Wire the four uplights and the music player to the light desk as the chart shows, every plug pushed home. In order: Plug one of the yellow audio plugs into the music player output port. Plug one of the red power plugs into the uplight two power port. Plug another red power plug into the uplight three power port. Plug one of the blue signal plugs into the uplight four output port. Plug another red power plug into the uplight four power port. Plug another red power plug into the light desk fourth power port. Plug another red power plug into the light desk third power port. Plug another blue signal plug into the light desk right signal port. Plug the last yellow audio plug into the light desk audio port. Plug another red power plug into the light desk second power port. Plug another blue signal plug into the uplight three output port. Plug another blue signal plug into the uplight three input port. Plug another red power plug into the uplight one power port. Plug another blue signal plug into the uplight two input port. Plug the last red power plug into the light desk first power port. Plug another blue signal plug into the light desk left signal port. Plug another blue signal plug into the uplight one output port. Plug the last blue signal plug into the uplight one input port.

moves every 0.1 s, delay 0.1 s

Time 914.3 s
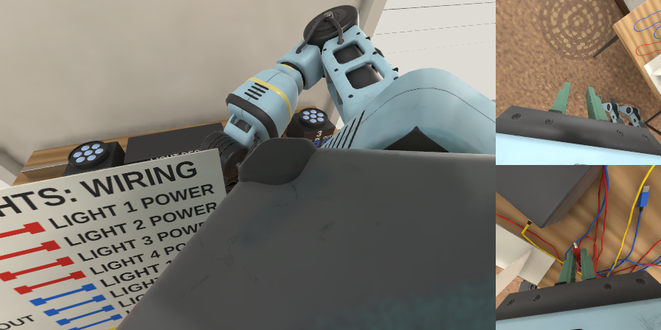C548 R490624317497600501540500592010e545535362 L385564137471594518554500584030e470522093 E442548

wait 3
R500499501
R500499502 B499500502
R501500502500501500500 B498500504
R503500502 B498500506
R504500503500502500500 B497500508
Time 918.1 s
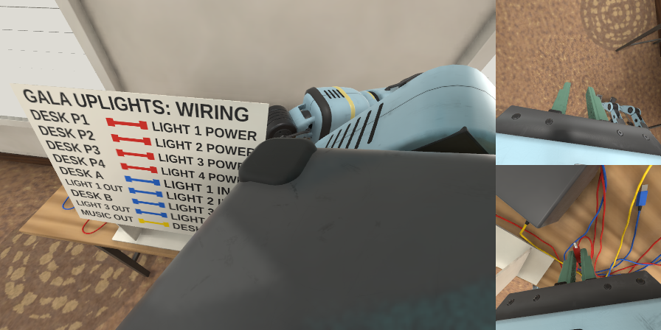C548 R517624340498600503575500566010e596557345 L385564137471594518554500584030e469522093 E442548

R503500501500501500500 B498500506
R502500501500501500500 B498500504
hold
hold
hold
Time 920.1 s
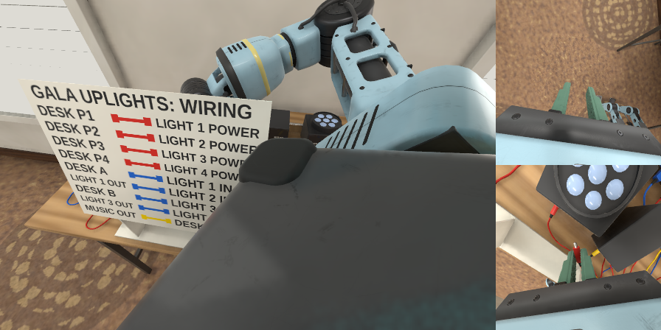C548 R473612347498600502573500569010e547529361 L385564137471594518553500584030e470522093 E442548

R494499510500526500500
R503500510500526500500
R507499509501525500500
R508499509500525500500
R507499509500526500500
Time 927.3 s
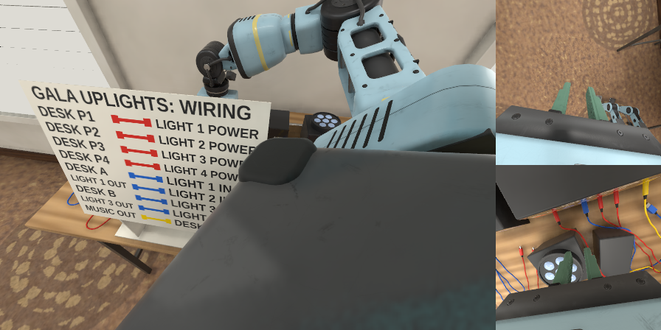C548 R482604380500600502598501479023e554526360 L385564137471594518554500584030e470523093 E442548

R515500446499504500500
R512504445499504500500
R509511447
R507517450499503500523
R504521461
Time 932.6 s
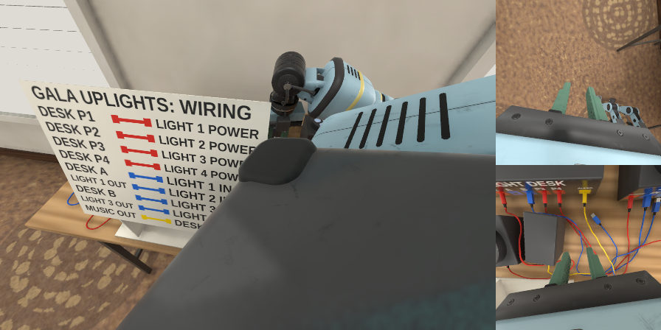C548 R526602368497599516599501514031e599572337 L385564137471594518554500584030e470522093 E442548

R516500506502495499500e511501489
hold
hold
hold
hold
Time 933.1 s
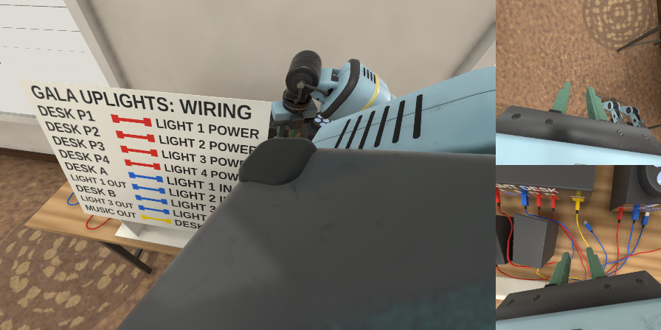C548 R530602369497598517598500518031e602572335 L385564137471594518554500584030e470522093 E442548

B500501499
B504504490
R500500500 B511510474
B518516456
B524520444
B528523435
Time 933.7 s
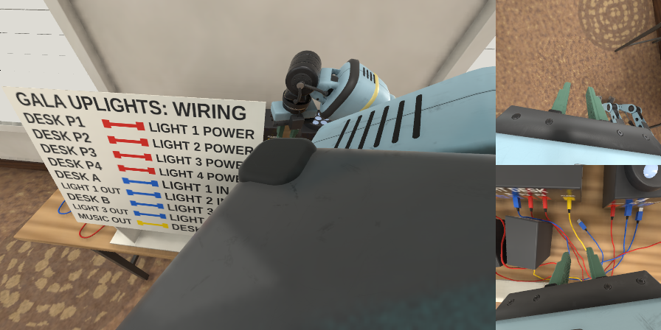C548 R530602369497598517598500518031e601572334 L385564137471594518553500585030e469522093 E442548

B529524433
B527523437
B523520445
B517515458
B511509473
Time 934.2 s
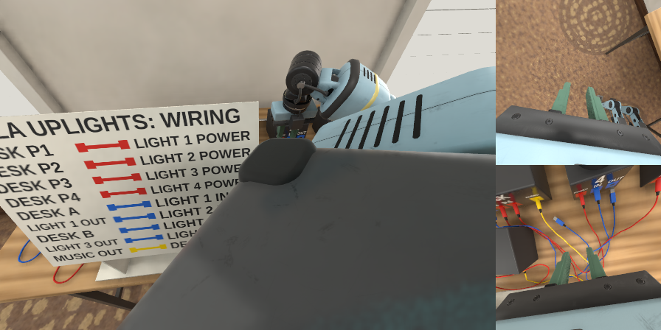C548 R530602369497598517598500518031e603572334 L385564137471594518554500584030e468522094 E442548

hold
hold
hold
hold
hold
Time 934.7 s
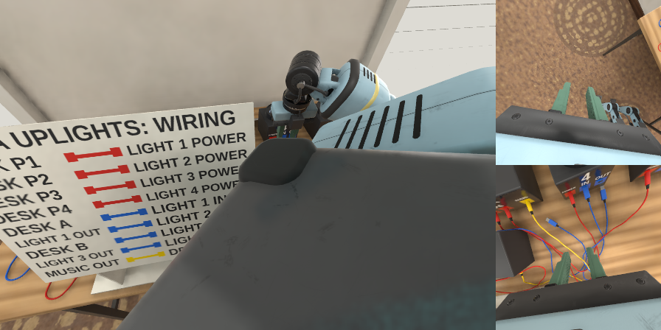C548 R530602369497598517598500518031e602572335 L385564137471594518553500585030e469522093 E442548

hold
hold
hold
R508506509502500500500e508496494
R516512520504500500500e513497488
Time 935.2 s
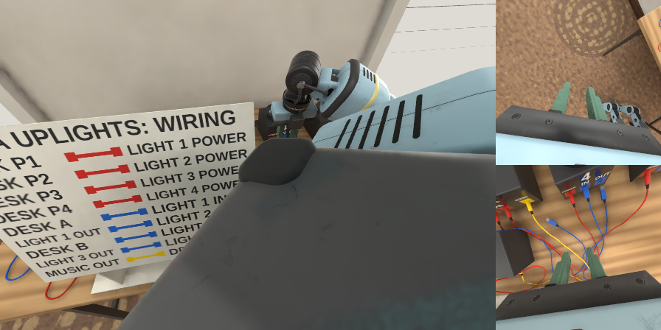C548 R530602370497598518598500518031e603571334 L385564137471594518553500584030e470522093 E442548

R523518528505499501500
R526522534506499502500
R527526535507499501500
R526528535507499501500
R524529534507499501500
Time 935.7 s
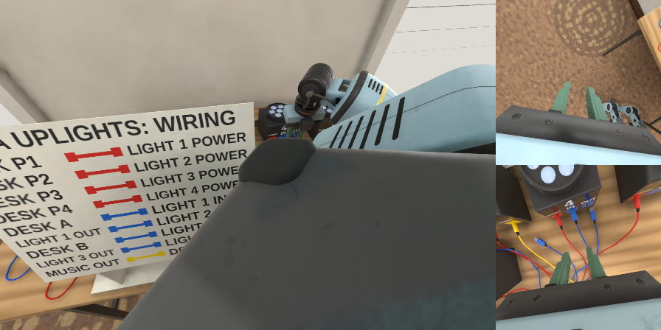C548 R543614386494596527598500520031e609575325 L385564137471594518554500584030e470522093 E442548

R521530533507499501500
R516527527505499501500
R510520519504499501500
R505510510
R501503503
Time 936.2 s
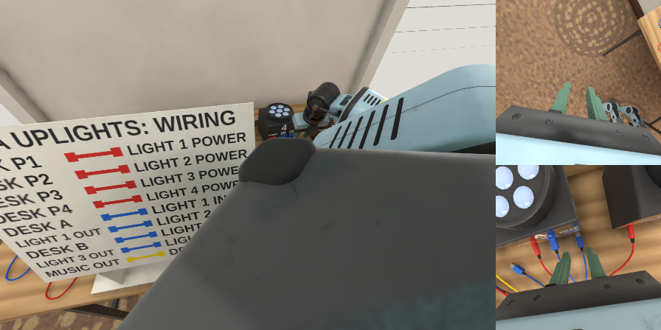C548 R551626400492593536598500521031e609577323 L385564137471594518554500584030e470522093 E442548

hold
hold
R500500500
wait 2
R499511504500499500500
R498522508500498500500
R498529510
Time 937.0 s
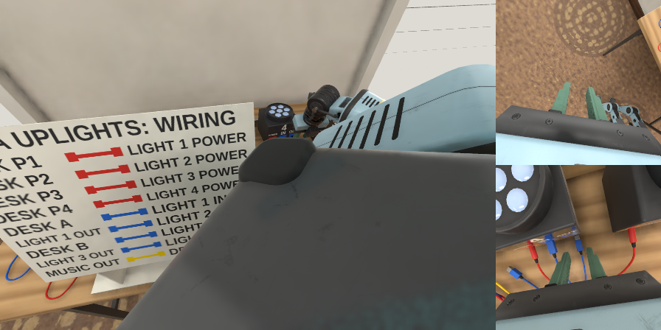C548 R551630402491593536597500522031e608578325 L385564137471594518554500584030e470522093 E442548

R498530509500499500500
R499525505
R499518502
R500510500
R500502500
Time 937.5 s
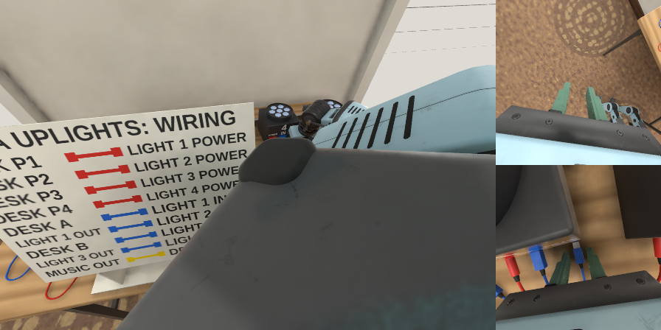C548 R551641405491593536597500524031e606579327 L385564137471594518554500584030e470522093 E442548

hold
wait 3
R500502501
R501503502
hold
hold
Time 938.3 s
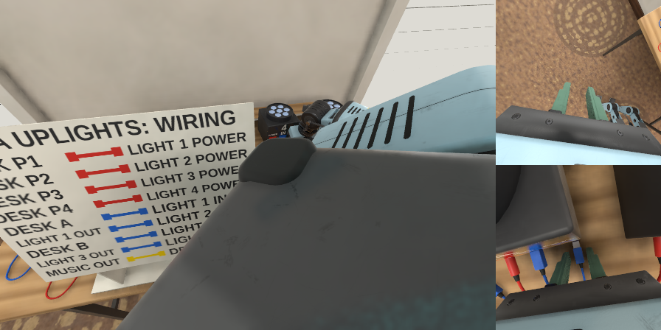C548 R551642406491593536597500524030e606579327 L385564137471594518554500584030e470523093 E442548

hold
R501501500
R502499499
R502500499
R500502499
hold
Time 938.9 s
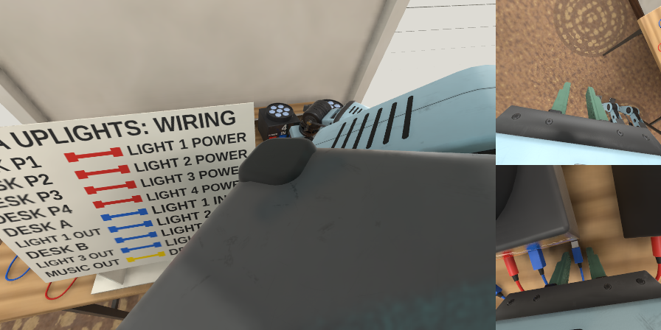C548 R551642405491593536597500524031e606579326 L385564137471594518554500584030e470522093 E442548

hold
R500502499499500500470
hold
hold
hold
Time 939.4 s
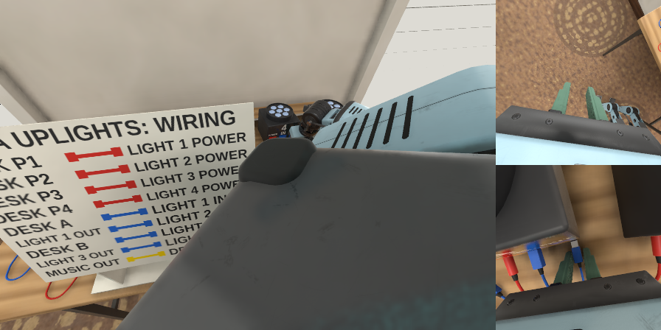C548 R551642405491593536597500523014e606579326 L385564137471594518553500584030e470523093 E442548

hold
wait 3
R501497496
R503490492
R505478490
R505471490500499500500
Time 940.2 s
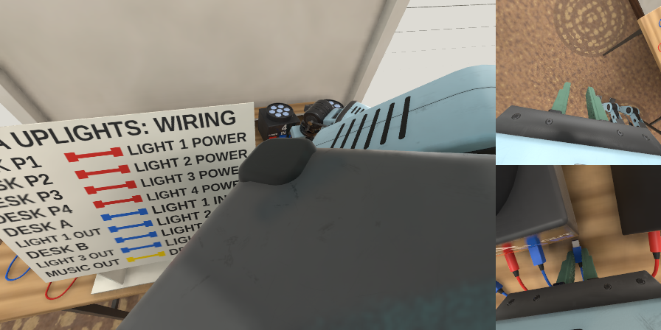C548 R552640403491593536597500524014e607579324 L385564137471594518554500584030e470522093 E442548

R504469493500496500500
R504470496500493500500
R503475498500490500500
R501480500500489500500
R500484502500489500500
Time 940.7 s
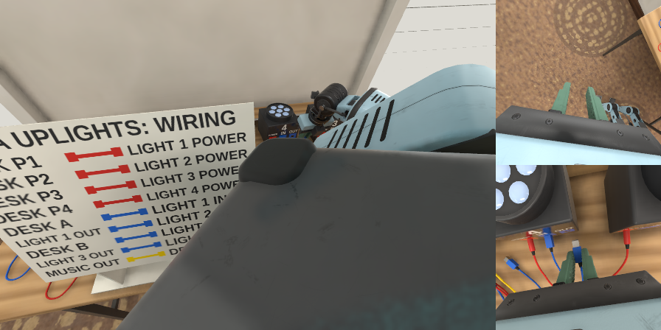C548 R554624400487593535594500535014e612575321 L385564137471594518554500584030e470522093 E442548

R500486502500491500500
R500492501500495500500
hold
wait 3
B500500499
B499497490
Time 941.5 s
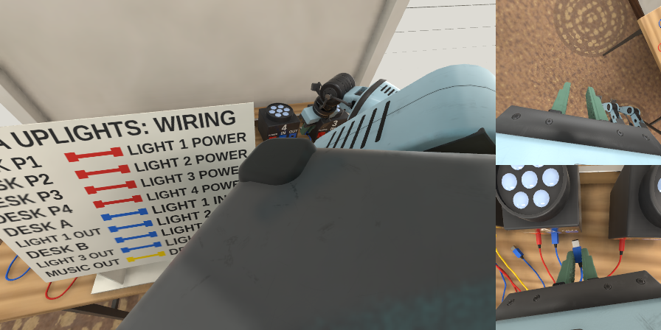C548 R554619400483593533589500545014e612573321 L385564137471594518554500584030e470522093 E442548

B497493473
B495489455
B493486443
B492485441
B493486445
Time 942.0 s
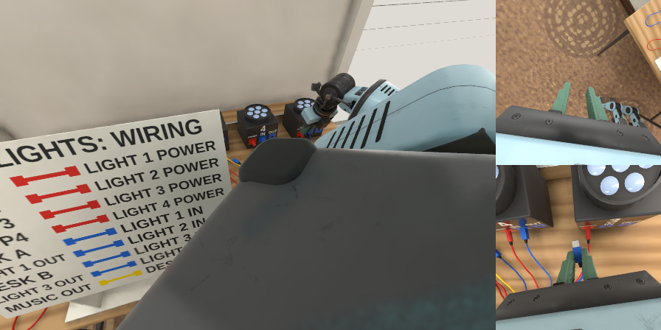C548 R554619400483593533589500545014e615573319 L385564137471594518554500584030e468522095 E442548

B495489456
B497493475
hold
hold
hold
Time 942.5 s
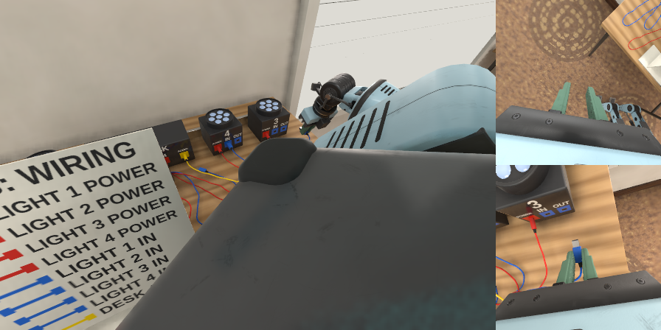C548 R554619400483593533589500545014e612573321 L385564137471594518553500585030e470522093 E442548

hold
hold
hold
R490497513
R480494527500499500500
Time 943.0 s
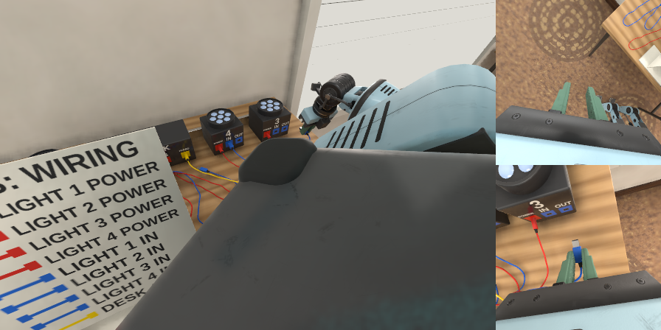C548 R554619400483593533589500545014e612573321 L385564137471594518554500584030e470522093 E442548

R476493532
R479494528
R488495517
hold
R500500500
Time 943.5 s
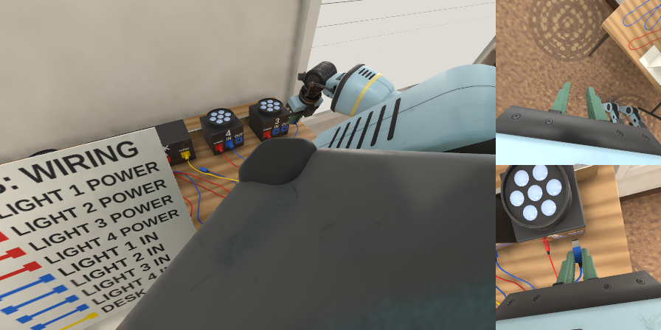C548 R544616413483593533589500545014e604567335 L385564137471594518554500584030e470522093 E442548

hold
hold
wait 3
R500500499
hold
hold
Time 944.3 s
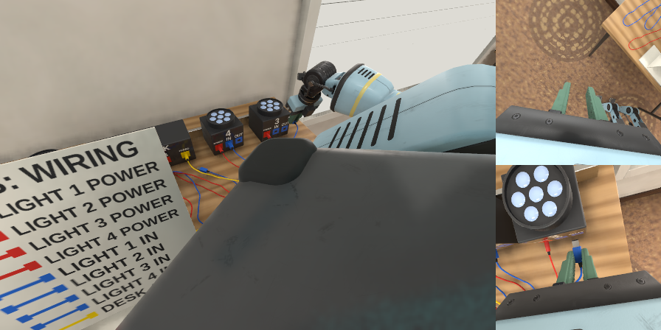C548 R544616413483593533589500545014e604567335 L385564137471594518554500584030e470522093 E442548

hold
R500511501
R500522502
R499530503
R498532503501499500500
R498529505
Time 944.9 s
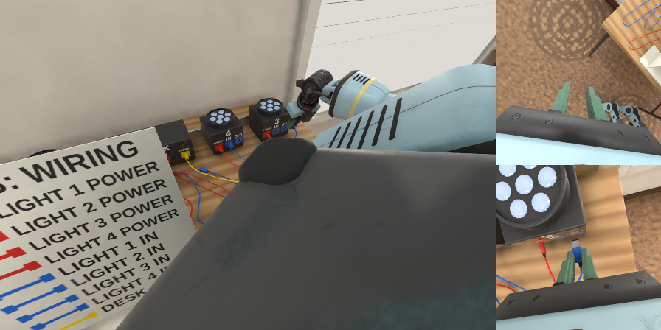C548 R544626414483593533589500545014e603568336 L385564137471594518554500584030e470522093 E442548

R497521507
R497511506
R497503505
R497500505
R497500505
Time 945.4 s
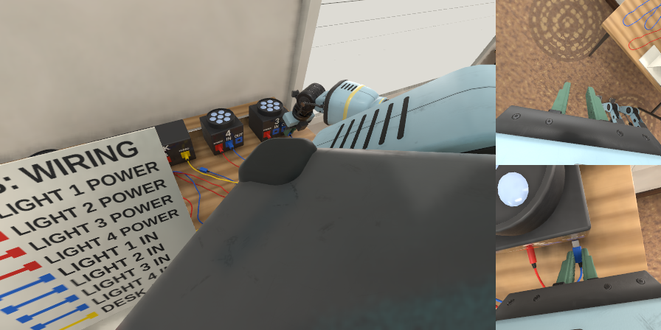C548 R543634417483593534589499546014e600567339 L385564137471594518554500584030e470522093 E442548

hold
hold
hold
R499499503
R499499501
hold
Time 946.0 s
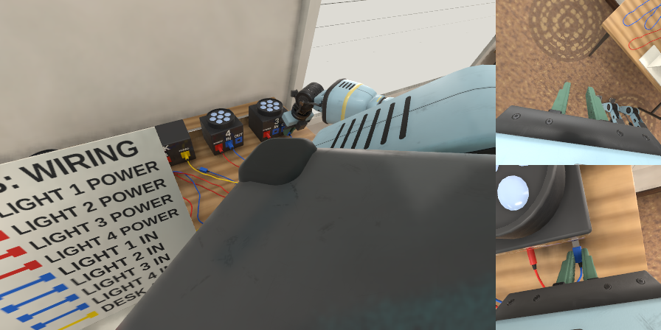C548 R543634417484593533589499546014e600567339 L385564137471594518554500584030e470522093 E442548

hold
R498498502
R499497502
hold
R500499503
hold
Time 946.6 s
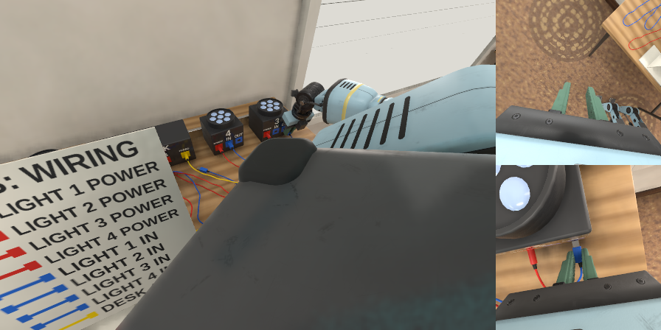C548 R543633417484593533589499546014e600567339 L385564137471594518554500584030e470522093 E442548

R500501503
hold
R500502502
R499502500
R498503499
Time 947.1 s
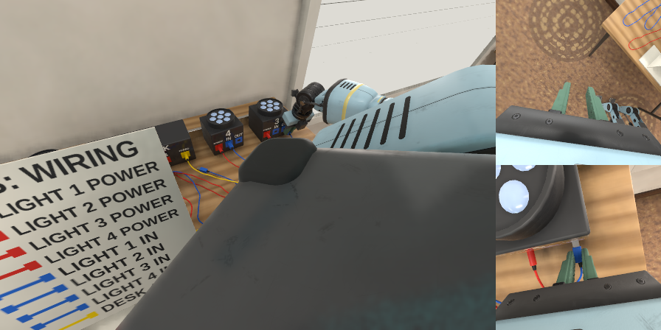C548 R543633418483592534589499546014e600567339 L385564137471594518554500584030e470522093 E442548

R497502499
hold
R497501498
hold
R497500499
R497499499
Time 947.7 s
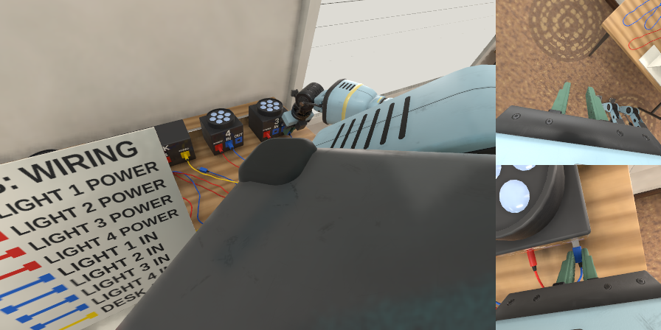C548 R542633418484592535589499545014e599567339 L385564137471594518554500584030e470522093 E442548

R498499499
hold
R498500500
R498501500
R497501501
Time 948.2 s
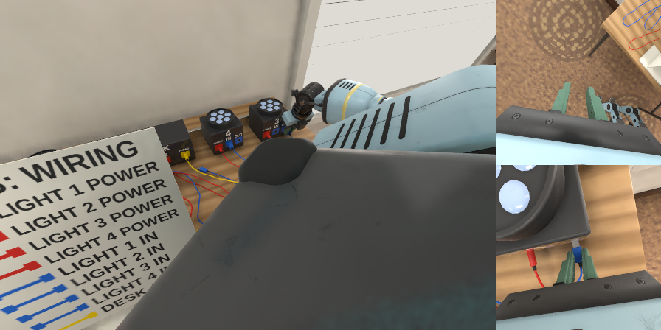C548 R543633418484593534589499545014e599567340 L385564137471594518554500584030e470522093 E442548

R497501502
hold
hold
hold
R500501497
R502500493
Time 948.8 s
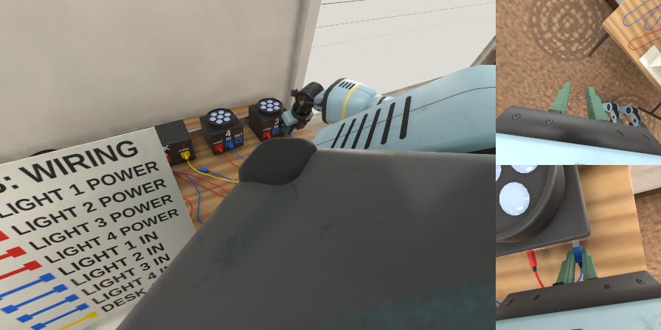C548 R542633418484593534589499545014e599567340 L385564137471594518554500584030e470522093 E442548

R504500490
R505500490
R506500491500501500500
R505500493
R503500495
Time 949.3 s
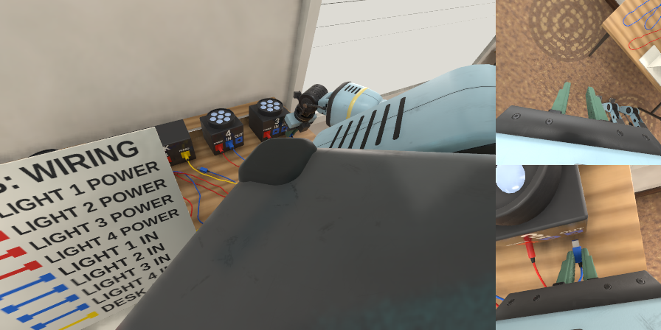C548 R545633413483593534589499545014e603569335 L385564137471594518554500584030e470522093 E442548

hold
hold
hold
hold
R500483501
R499466502
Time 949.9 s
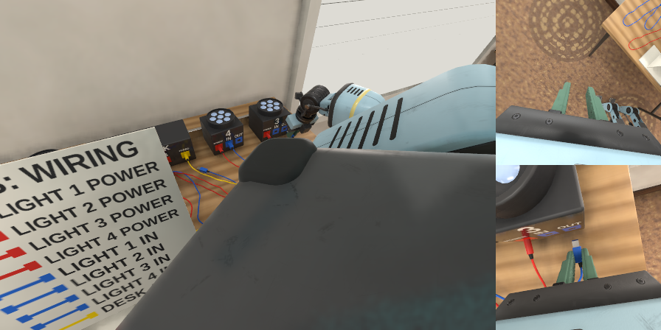C548 R545631413483593534589499545014e604569334 L385564137471594518554500584030e470522093 E442548

R499461502499499500500
R499467502
R499479501
hold
hold
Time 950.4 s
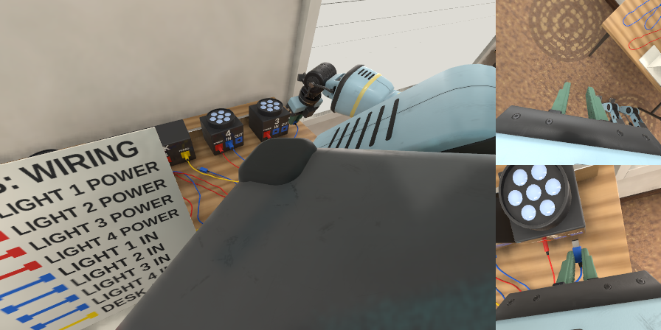C548 R545617413483593533589500546014e604567335 L385564137471594518554500584030e470522093 E442548

hold
hold
R500518502
R499535503
R497539506
R496533508
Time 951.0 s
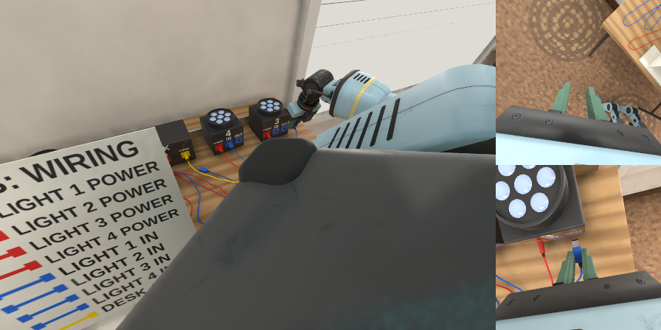C548 R544624414483593533589500546014e603567336 L385564137471594518554500584030e470522093 E442548

R496519508
R497506506
R497500505
R497499505
hold
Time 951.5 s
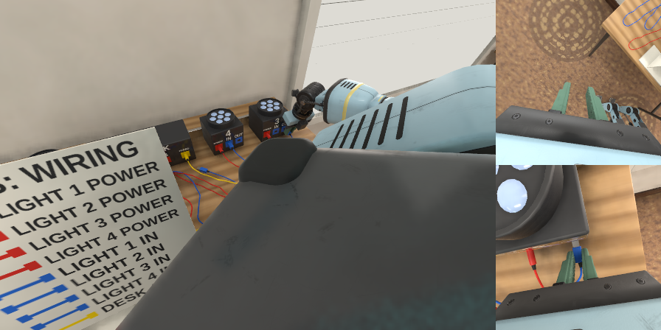C548 R543633418483593533589500546014e600566340 L385564137471594518554500584030e470522093 E442548

hold
hold
R497500505
R496500508
R495500509
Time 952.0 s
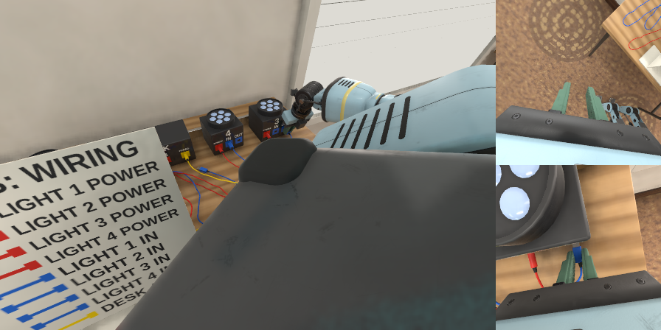C548 R542633419484593533589500546014e598565341 L385564137471594518554500584030e470523093 E442548

R494501510501500501500
hold
hold
hold
R499500502
R501500499
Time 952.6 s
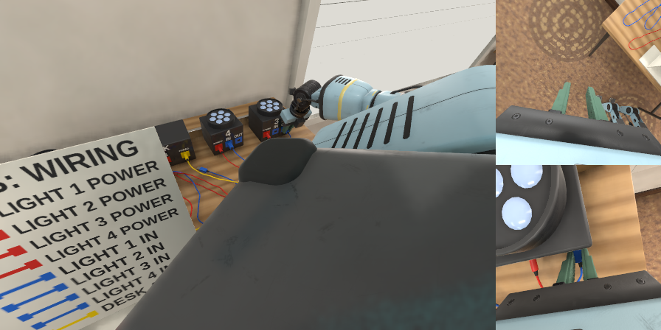C548 R541633421484593533589500545014e597564343 L385564137471594518554500584030e470523094 E442548

R501500498
hold
hold
R500500500500500500515
R499500501500500500512
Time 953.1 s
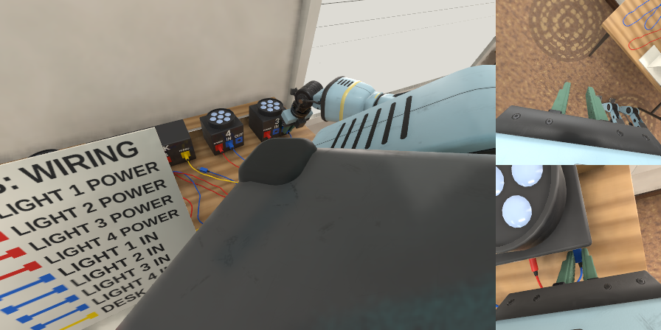C548 R542633420483593534589500545014e598565341 L385564137471594518554500584030e470522093 E442548

hold
R499498499
R499487494500499500500
R497476487500497500500
R486475475499493500500
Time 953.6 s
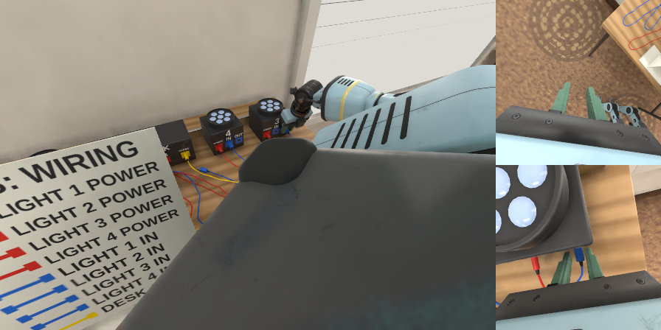C548 R541631419483593534589500546026e599565340 L385564137471594518554500584030e470522093 E442548

R472481465498489499500
R460489464499487499500
R454496467499486499500
R451500470499487500500
R449501471499487500500
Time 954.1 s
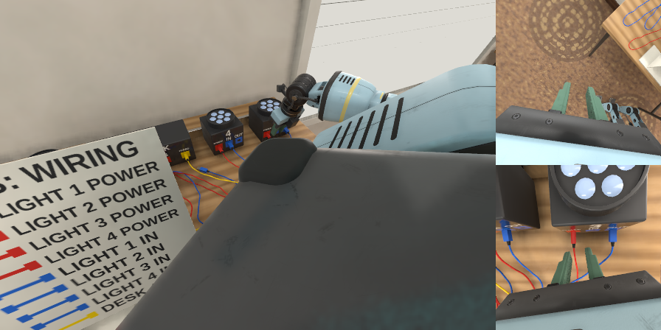C548 R526623403478593528578500562026e600565340 L385564137471594518553500584030e470522093 E442548

R449501471499487500500
R449500472500487500500
R449501472500487500500
R449501472500487500500
R449501472500488500500e451462523
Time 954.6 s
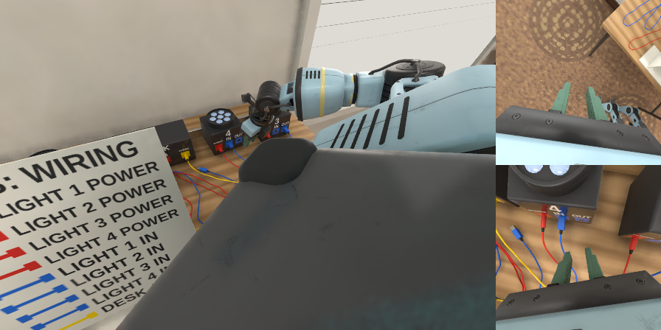C548 R499624387473594522562499579026e585550352 L385564137471594518553500584030e470522093 E442548

R449501473499488501504e448469518
R449501474499488501500e447475513
R449499476500489501500e446480509
R458502479500491500500e453488505
R469501485500493500500e467493502
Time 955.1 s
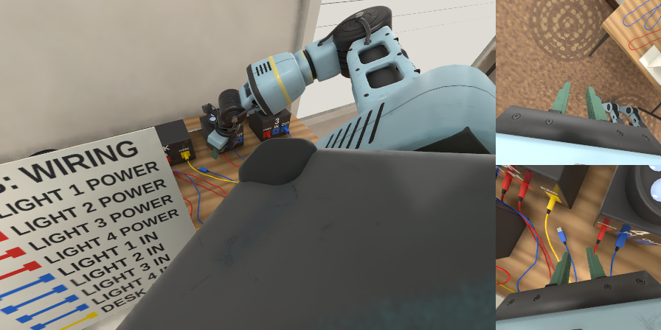C548 R470625370469594514541500591030e552533362 L385564137471594518553500585030e470522093 E442548

R484500492e484498501
R495500498
hold
hold
hold
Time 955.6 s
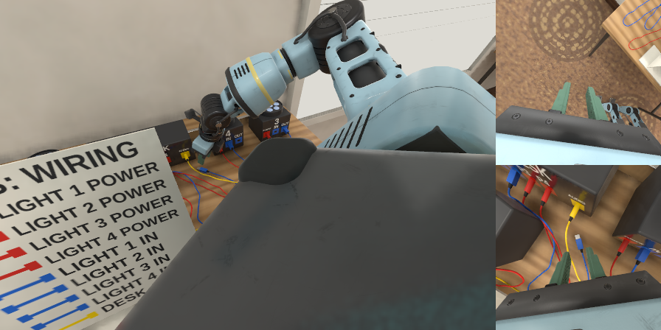C548 R464625368468594513537500593030e547533362 L385565137471594518554500584030e470523093 E442548

R497512502500498500500
R494525504500496500500
R492533505500495500500
R493534505500496500500
R496529503
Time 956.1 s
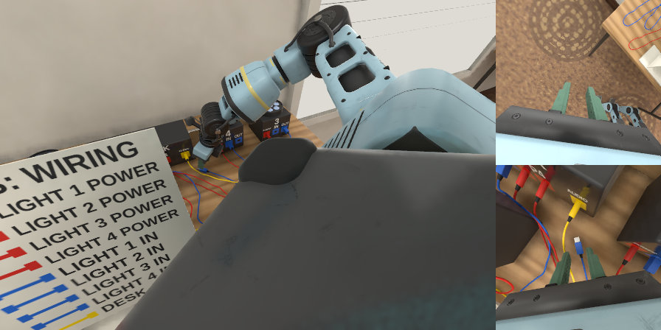C548 R461636369468594511532500595030e539537362 L385565137471594518554500584030e470523093 E442548

R498521501
R500510501
R501503500501499500500
R499502500500500500500
R499501500
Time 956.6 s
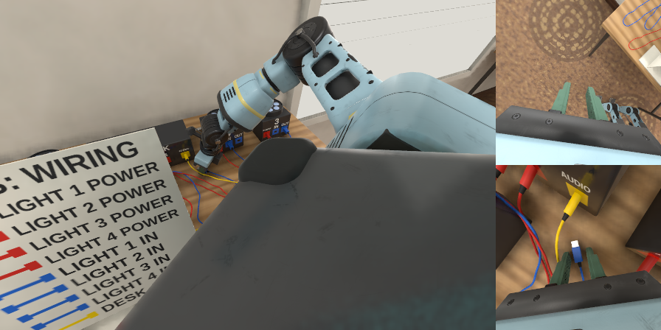C548 R460643370467594510531500595030e536539362 L385565137471594518554500584030e470523093 E442548

hold
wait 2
R500501500500500500470
hold
hold
R500501500
